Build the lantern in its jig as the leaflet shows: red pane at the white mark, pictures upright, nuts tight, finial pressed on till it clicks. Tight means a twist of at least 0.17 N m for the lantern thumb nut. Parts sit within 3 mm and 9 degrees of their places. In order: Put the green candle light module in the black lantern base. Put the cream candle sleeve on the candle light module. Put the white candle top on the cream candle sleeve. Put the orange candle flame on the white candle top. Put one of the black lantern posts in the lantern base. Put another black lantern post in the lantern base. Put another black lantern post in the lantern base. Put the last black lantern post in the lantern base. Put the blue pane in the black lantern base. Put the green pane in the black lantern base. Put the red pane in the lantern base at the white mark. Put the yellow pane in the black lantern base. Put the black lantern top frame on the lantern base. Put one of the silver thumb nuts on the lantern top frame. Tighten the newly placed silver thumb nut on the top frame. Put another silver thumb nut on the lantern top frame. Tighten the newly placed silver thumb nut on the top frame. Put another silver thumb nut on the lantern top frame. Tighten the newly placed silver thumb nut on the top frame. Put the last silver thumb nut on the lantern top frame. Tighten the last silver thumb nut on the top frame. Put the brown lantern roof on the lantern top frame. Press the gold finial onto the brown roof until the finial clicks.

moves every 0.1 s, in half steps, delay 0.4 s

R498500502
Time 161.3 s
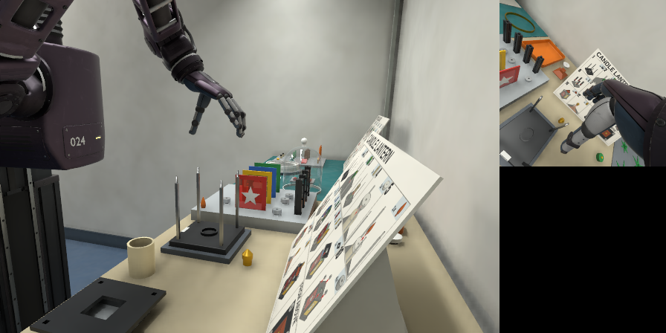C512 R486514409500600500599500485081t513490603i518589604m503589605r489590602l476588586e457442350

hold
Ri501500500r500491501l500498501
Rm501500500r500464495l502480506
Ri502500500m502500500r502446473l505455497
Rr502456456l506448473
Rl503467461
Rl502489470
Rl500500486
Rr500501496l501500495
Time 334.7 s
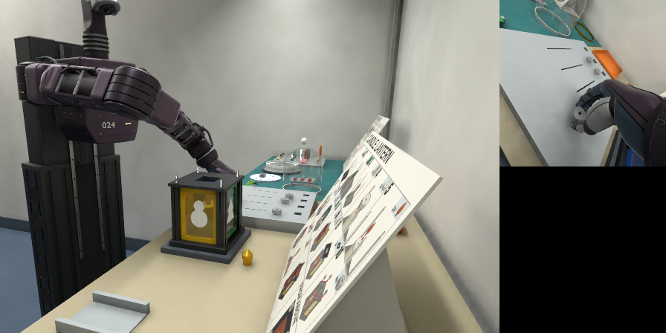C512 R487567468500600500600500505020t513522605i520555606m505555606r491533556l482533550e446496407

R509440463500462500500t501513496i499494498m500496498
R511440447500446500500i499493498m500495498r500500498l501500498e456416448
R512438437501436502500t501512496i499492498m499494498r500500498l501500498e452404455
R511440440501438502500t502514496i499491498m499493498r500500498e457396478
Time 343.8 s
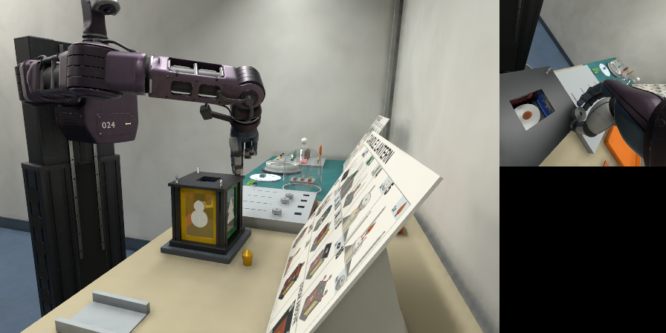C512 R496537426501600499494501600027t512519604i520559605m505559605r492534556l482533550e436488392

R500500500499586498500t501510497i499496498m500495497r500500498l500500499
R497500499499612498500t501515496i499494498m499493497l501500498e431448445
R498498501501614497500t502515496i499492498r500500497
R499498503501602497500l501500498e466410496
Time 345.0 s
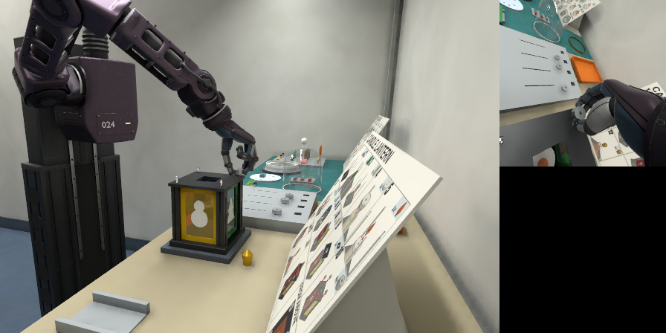C512 R496537426500600498593501536018t512524604i520554605m505554605r492533551l483533545e425456394

R501498502501566497500e506544470
R501498502499594498500t502511497i498493498m501495498e521556477
R501498502501612497500t502512497r500501499e540556503
R501498504499616498500t502514496i498492497m500494497
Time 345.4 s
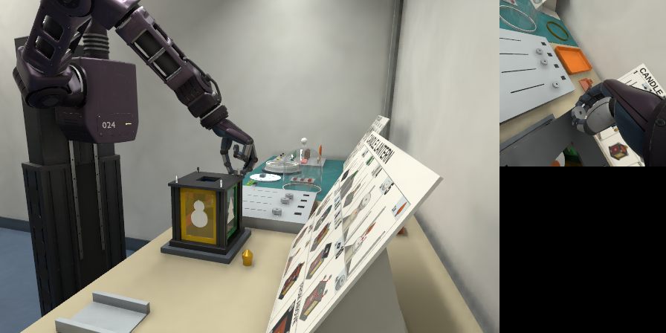C512 R496537426500600498600500509018t512524604i521555605m505554605r491533549l482534544e427450400

R501498504499616498500m500494498r500501499e558508570
R499498503499616498500i499493498r500501499e556500585
R499498503499618498500e553498595
R499498503500612500500e545490605
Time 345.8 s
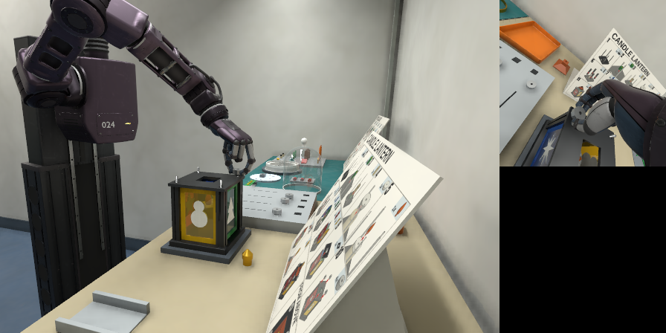C512 R496537426500600499585499447018t512523604i520554605m506554605r492535547l482535543e431459397

R499498503500576500500e529488581
R499498503500534500500
hold
Rt504514496
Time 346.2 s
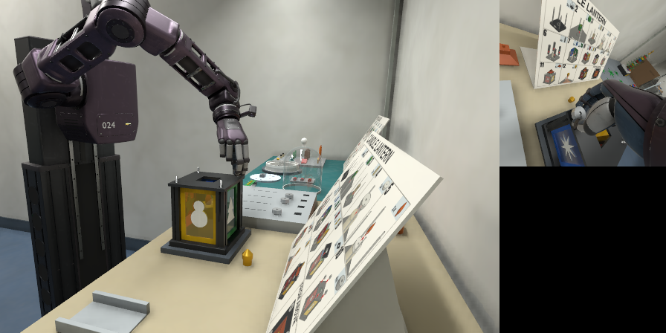C512 R496537426500600499521499402018t512523604i520554605m506554605r492536547l482535543e442460412

hold
R501498502500498500500t502508498i499496499m500497499
R501498502500492500500t500501500i500499500m500499500
R499498503500470500500t499498500i500502500m500502500e490500473
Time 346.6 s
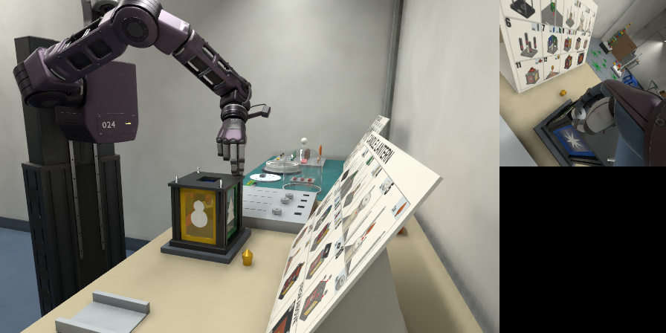C512 R496537426500600499497499400018t512524604i520554605m506554605r492536547l482535543e445459422

R499498503500432500500t500496500i500504500m500504500e475500440
R500500500500402500500
R498500501500388500500t500498500
R498500504499384503500m500502500r500500501l500500501e445512402
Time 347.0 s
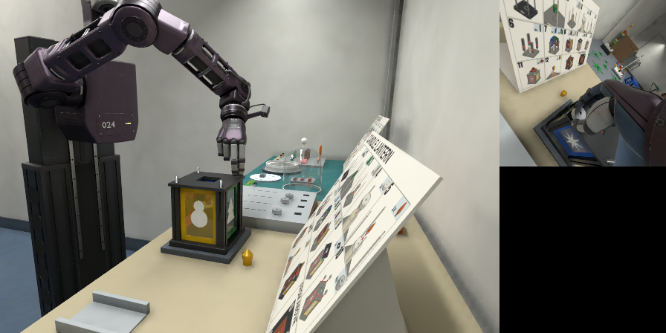C512 R496537426500600499501499400020t512523604i520555606m506555606r492536547l482535543e445459422

R498500504499384503500r500500503l500500502e440532394
R499500498501386502500r500499503l500499502
R497500499501384502500r500498505l500498505e441512431
R497500502501392502500r500500503
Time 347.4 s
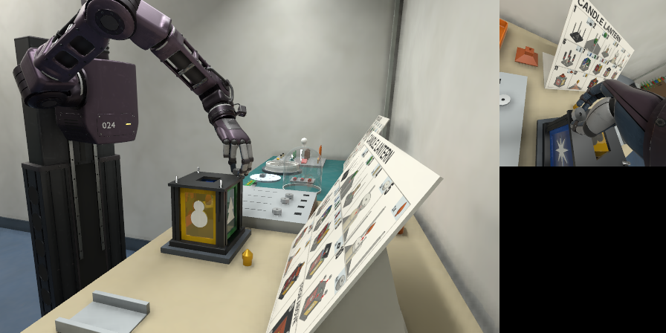C512 R496537426500600499562499422026t512520604i520559605m506558606r492536547l482535543e439458409

R499500503501410502500r500500503l500500503
R501500502503424501500t501500500r500500503l501500501
R503498501502428499500r500500502l501500501
R501498502500428500500r500500502
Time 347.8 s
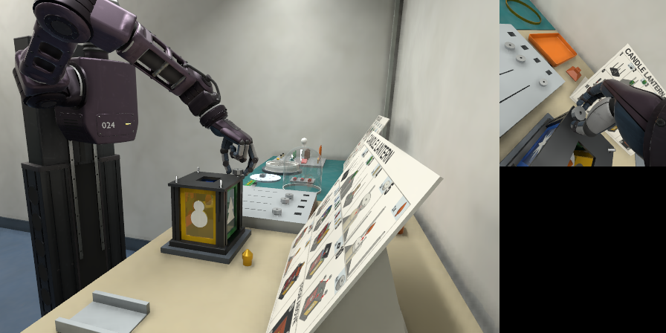C512 R496537426499600498600501490027t512519604i520559605m506560606r492534551l482533547e427462392

R501500502500426500500r500500501l500500501
R499500503500422500500
R499500503500408500500
R499500503499394503500
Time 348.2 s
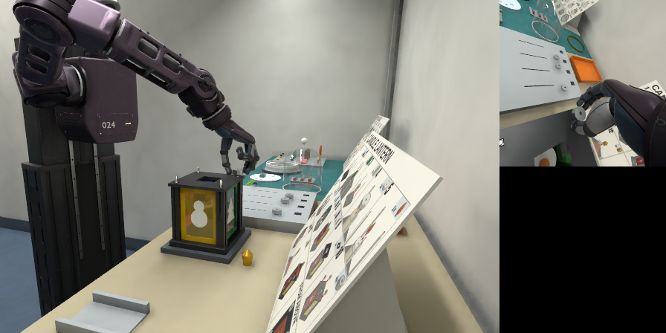C512 R496537426500600498590501543027t513519604i520559605m506560606r492534554l482533549e423465387

R499500503499384503500e566550550
R501500504501394502500e568518563
R499498506500432500500
hold
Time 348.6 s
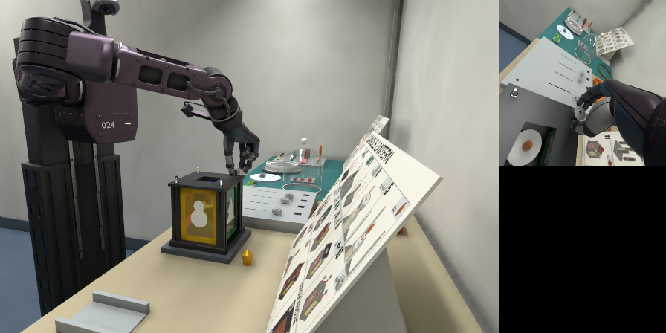C512 R496537426500600498552501586027t513519604i520559605m506560606r492534555l482533550e424481382

R498500501497496499500
hold
hold
hold
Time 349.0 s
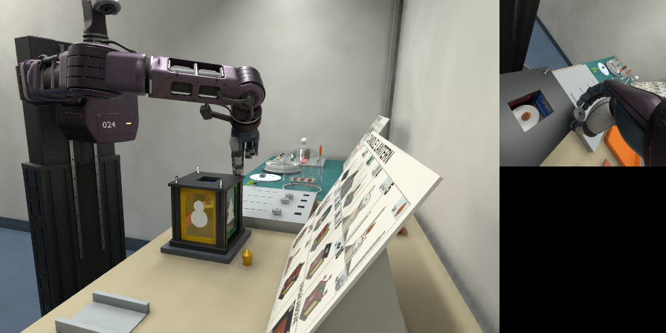C512 R496537426500600500495500600027t513519604i520559605m506560606r492534555l482533550e435488392

hold
hold
hold
Rt500505500i500494500m500494500
